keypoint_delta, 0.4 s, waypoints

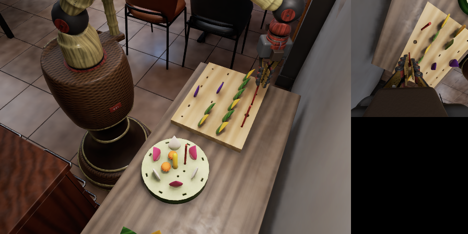R 304 648 653, -1 100 0, -100 -1 -4, 6. Base. Camera 1640, -1 80 60, 100 1 0

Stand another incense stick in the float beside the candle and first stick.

R483408484505499499496499500 B500500500
